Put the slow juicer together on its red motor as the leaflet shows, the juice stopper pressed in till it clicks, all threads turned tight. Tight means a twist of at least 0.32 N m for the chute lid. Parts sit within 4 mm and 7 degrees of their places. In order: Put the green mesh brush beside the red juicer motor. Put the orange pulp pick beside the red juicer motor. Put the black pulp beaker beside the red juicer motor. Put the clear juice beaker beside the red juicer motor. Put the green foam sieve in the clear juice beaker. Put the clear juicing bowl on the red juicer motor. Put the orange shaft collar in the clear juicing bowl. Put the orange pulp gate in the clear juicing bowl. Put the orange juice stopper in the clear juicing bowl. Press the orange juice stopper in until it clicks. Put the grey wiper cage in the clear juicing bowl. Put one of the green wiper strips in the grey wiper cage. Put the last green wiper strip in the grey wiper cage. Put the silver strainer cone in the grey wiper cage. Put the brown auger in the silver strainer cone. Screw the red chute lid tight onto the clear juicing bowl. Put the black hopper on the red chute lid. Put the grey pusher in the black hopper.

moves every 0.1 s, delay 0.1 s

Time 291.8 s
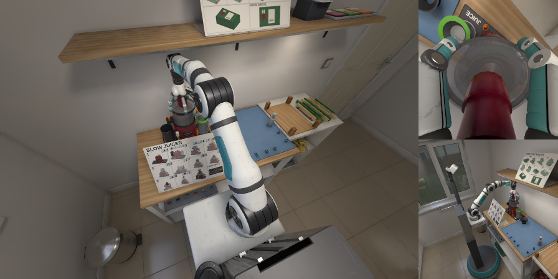C552 R454641428500600500400500496148t500417648i577474647m548565647r452566647l421474647e501564338 E480552

R500499499500500500500
hold
Rr514480503l527508503
R502499499
R502501499
R502504499
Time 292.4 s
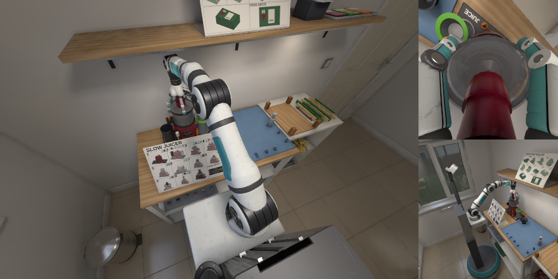C552 R453642429501600500400501497148t500417648i577474647m548565647r452566647l421473647e499565338 E480552

R502506499
R502506499
R502506499
R501504499
hold
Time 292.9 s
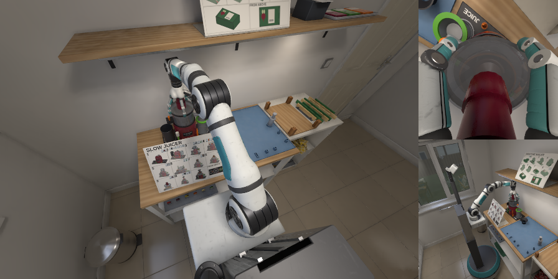C552 R453645428500600500400500497148t500417648i577474647m548565647r452566647l421473647e499566338 E480552

hold
R501501499500517500500
R502501499500535500500
R502501499500542500500
R502501498500542500500
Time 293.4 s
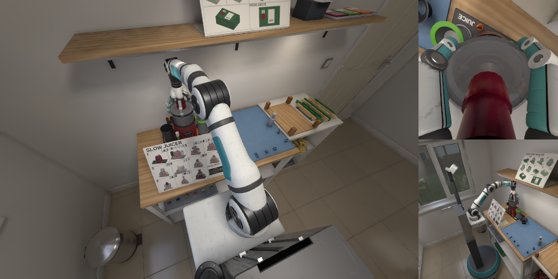C552 R453645429501600500402501522148t500417648i577474647m548565647r452566647l421473647e499566339 E480552

R502501498501542500500
R501500498501542500500
R501500498500542500500
R501500499500543500500
R501500499501542499500
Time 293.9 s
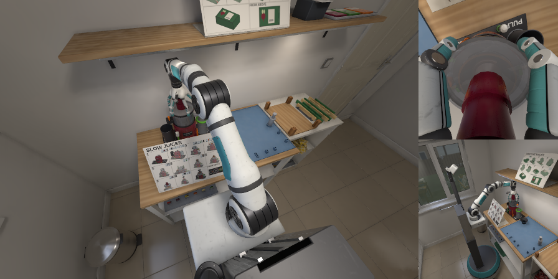C552 R453646428500600499447501584148t500417648i577474647m548565647r452566647l421473647e499566339 E480552

R501499499501541499500
R501499498501542500500i474505503m486480503r513480503l527507503
R501499499501542500500
R501499499500541499500
R501498499500539499500
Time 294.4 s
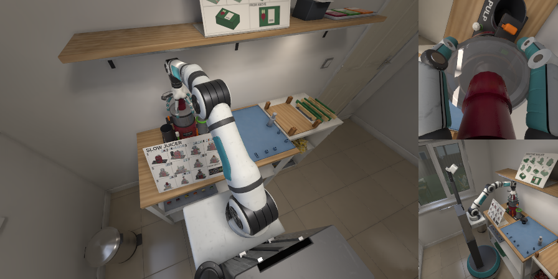C552 R453646428500600500523500597148t500417648i577473647m549565647r452566647l421473647e499566339 E480552

R501498498501525500500
hold
R501498499500504499500i476513503m479484503r507476503l529499503
Ri477514504m478486503r505475503l529498503
Ri477515504m478486503l529497503
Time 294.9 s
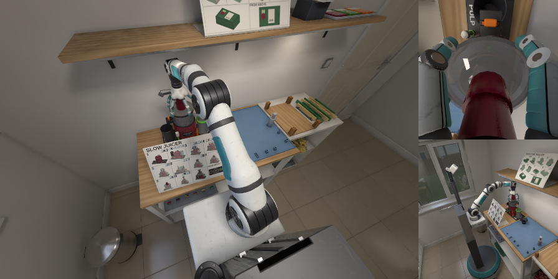C552 R453646428501600500554500584148t500416648i576469647m552562647r456569647l421478647e499566339 E480552

hold
Ri477515503m478485503r506475503l530496503
hold
Rt500513503i482509504m484488503r505481503l522502504
Rt500504501i494504502m495496502r502494502l508499502
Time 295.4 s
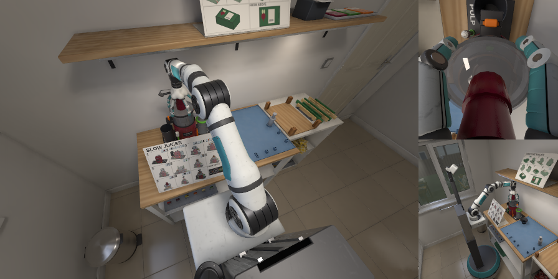C552 R453646428501600500553500585148t500416648i576471647m550564647r453567647l421476647e499566339 E480552

Rt500499500i501500500m501500500r500501500l500501500
Ri501500500l500499500
Rt500499500i501500500m500501500l500499500
Rt500499500i501500500r500500501l500499500
Rt500497500i503500501m500503501r498502501l498498501
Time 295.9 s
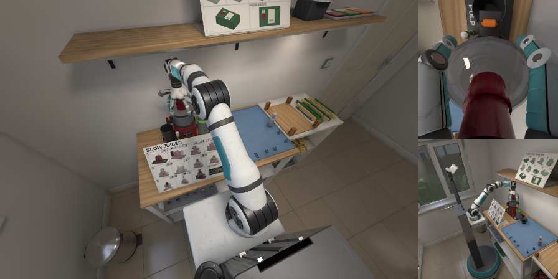C552 R453646428501600500555500583153t500415647i578470647m553565647r453570647l418476646e499566339 E480552

Rt500496499i505500500m502506500r496503500l495497500
Ri505501500m501506500l496497500
Ri503502500m500504500r497501500l499498500
R502498499t500499500m499502500r498500499
R504490500i501502500
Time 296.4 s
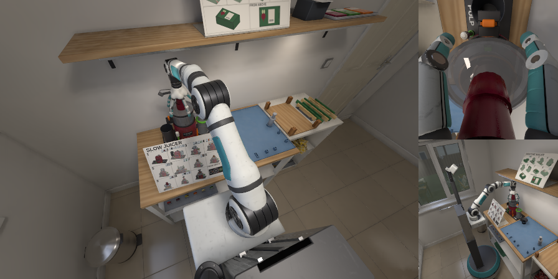C552 R453646428501600500557500582158t500411646i584470647m554572647r449573647l414473646e499567339 E480552

R507483501
R515486504
R522493506
R526497508
R526499508
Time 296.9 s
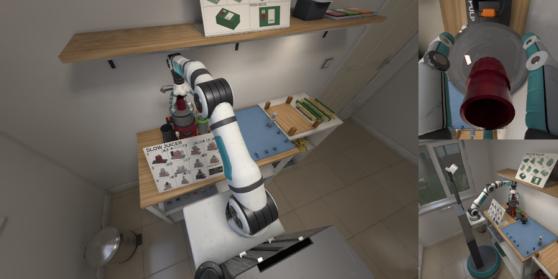C552 R458641430501600500557500582158t500410647i585472647m553573647r447572646l414472647e501565339 E480552

R526499508
R526499508
R526498507
R526499507
R525498506500501501500
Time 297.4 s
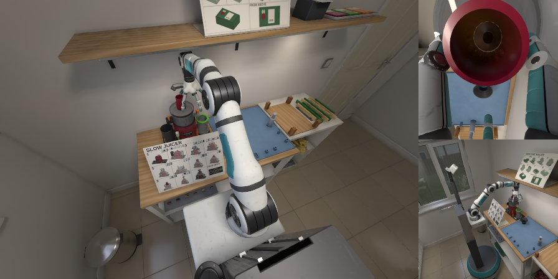C552 R472641435501600500557500582158t500410647i585472647m553573647r447572646l414472647e507564340 E480552

R523499505500502502500
R515498502
hold
R501499499
hold
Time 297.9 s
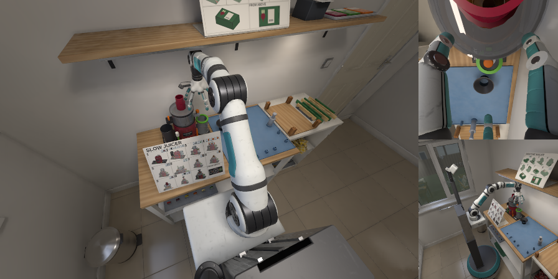C552 R480640437499600499558501581158t500410647i585472647m553573647r447572646l414472647e511563341 E480552

hold
hold
R502499499
R503499499
hold
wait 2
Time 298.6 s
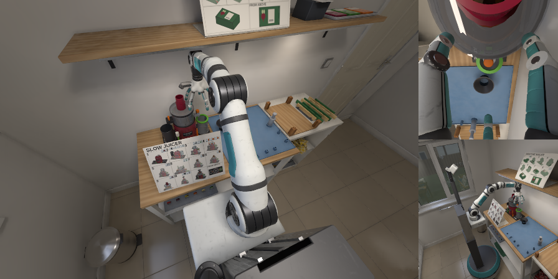C552 R481640437499600500558501581158t500410647i585472647m553573647r447572646l414472647e511563341 E480552

Ri502499499l499499499
Ri509497495l491497496
Ri518494490l484495491
Ri515495492l484495491
Ri519494487l484495489
Rl486495489
Rl490497492
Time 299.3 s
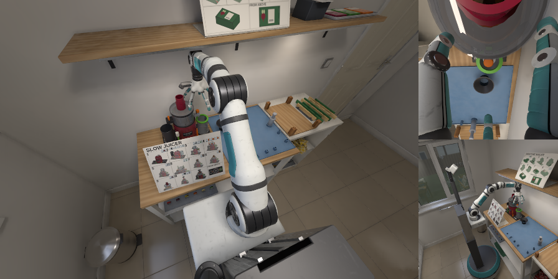C552 R481640437499600500558501581158t500410647i606465635m553573647r447572646l395466636e511563341 E480552

Ri504499496
hold
R507499499500502501500t500503500m497497500r502497500
R518498498500506504500t500507500m495495500r505494500
R528499497500510507500t500510500m494493500r506492500
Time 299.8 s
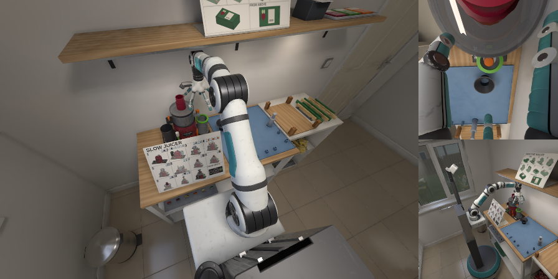C552 R483641437498600499560502580158t500412647i609465632m552571647r449571647l387463629e512563341 E480552

R533502496499513509500t500511500m494492500r506491500
R534506496500515509500t500509500m494491500r506491500
R532511497500517509500t500507500m494491500r506491500
R528515498500517508500t500505500m494491500r507491500
R526518498500516507500t500505500m494491500r507491500
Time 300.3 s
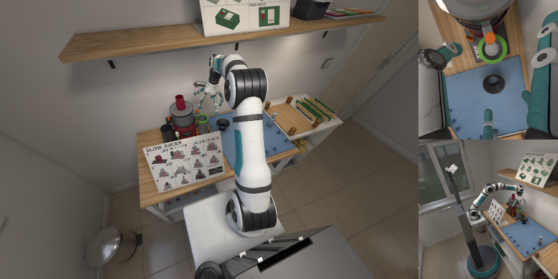C552 R499644436482598502579513561128t500427647i609465633m542558647r458557647l387463629e522556337 E480552

R525520498500516507500t500506500m494491500r507491500
R525521498500517507500t500507500m493491500r507490500
R525522499500517507500t500508500m493491500r507490500
R524523499500517507500t500509500m493491500r507490500
R524524499499516508500t500509500m493491500r507490500
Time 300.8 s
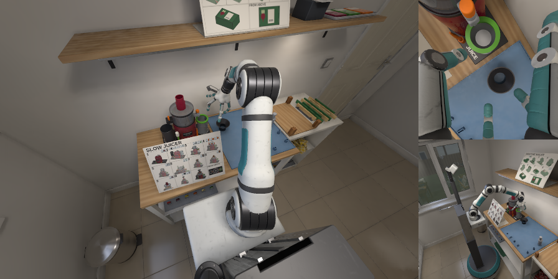C552 R512656436471595509591525533099t500437647i609465633m533545647r469543647l387463629e529555337 E480552

R523524499499516508500t500508500m493491500r507490500
R523524499499516508500t500508500m493490500r507490500
R523524499498516508500t500509500m493490500r507490500
R523524499498516508500t500511500m493490500r507490500
R522525499498516509500t500511500m493490500r507490500
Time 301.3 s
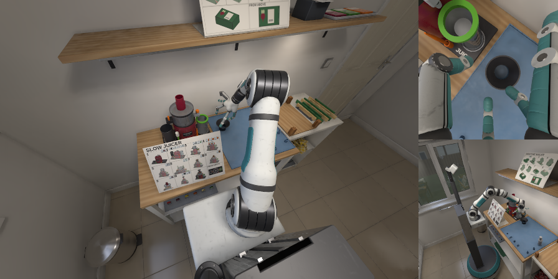C552 R524670436461590517592539504067t500450647i609465633m523531647r479529647l387463629e537558339 E480552

R522525499497515509500t500511500m493490500r507490500
R522525499497515509500t500511499m493490499r507491499
R522525499497515509500t500511499m496495499r504495499
R521526499496515510500t500512500m496495500r503497500
R518525500496513509500t500512500m498497500
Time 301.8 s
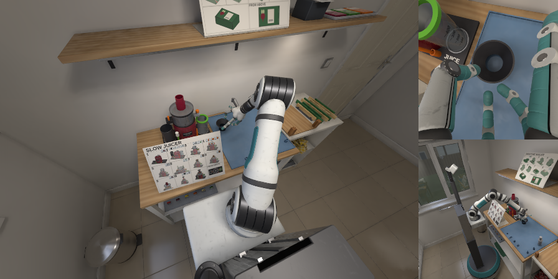C552 R535684437451584524581554475036t500467646i609465633m514519647r487517646l387464629e546565344 E480552

R513524501497511507500t500509500m499499500r500500501
R507517501499507505500t500508496i502499498m494492496r505493496l502501502
R502507500500503502500t500501500i504499496m499499500r500499500l499500500
R500500499500501500500t500501500m500499500r500499500
Rt500509496i502499498m496494496r504494496l502501502
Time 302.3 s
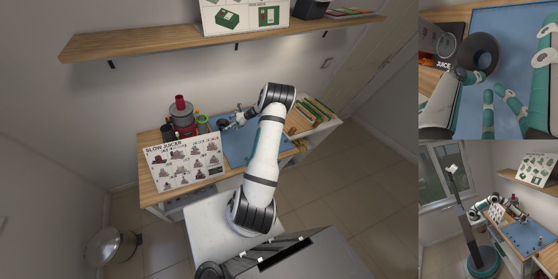C552 R540693437447580528570560462021t500479645i609465633m510514646r490514646l387464629e552573348 E480552

Rt500499501i504499496m501501501r499502501l501500500
Rt500499500m500501500r500501500
Rt500504498i502499498m497497498r503497498l499499499
R498499499t500500501i504498496m502503501r498502501l496499496
Rt500499502l496499496
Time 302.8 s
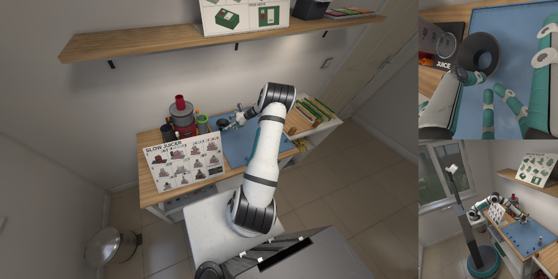C552 R540693437447580528570560462015t500483644i609465633m509512644r492512644l391465633e552573348 E480552

hold
Rl498499498
hold
R499500499
R494507501l496499496
R489514504
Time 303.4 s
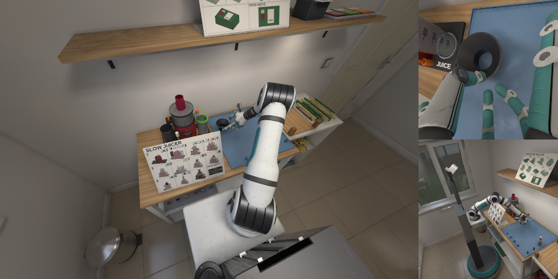C552 R539693438447580528571560462023t500480647i611464631m512516646r488515646l390464632e551573348 E480552

R488516505
R491513504
R495507501
hold
hold
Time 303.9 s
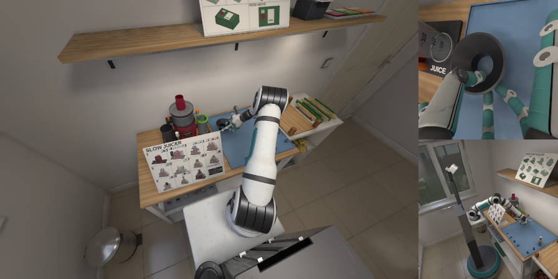C552 R535700440447580528571560462024t500480647i611464631m512516646r488515646l390465632e550578351 E480552

hold
Rt500502500m500499500r501499500l497499497
Rt500505500m498496500r503497500
Rt500505500
Rt500505500m497496500r503496500
Rt500505500m497496500r503496500
Rt500505500m497496500r503496500
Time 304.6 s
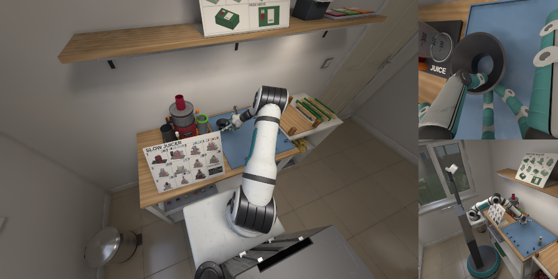C552 R535700440447580528571560462015t500485647i611464631m510513646r491513647l390464632e550578352 E480552

Rt500505500m497496500r503496500
Rt500505500m497496500r503496500
Rt500505500m496496500r503495500
Rt500505500m495495501r504494502
Rt500502499m495494501r503497500
